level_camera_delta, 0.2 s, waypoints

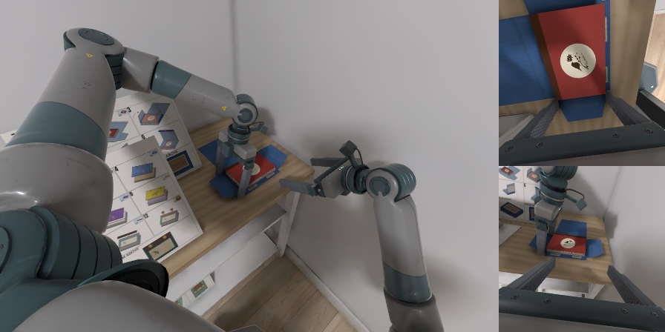R 153 492 450, -51 58 64, 78 0 62, 128. L -67 571 477, -20 96 -17, 65 0 -76, 115. Base. Head 32 46. Camera 587, 0 72 69, 100 0 0

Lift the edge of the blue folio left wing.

R500500500 L499498496486501517489 B500500500
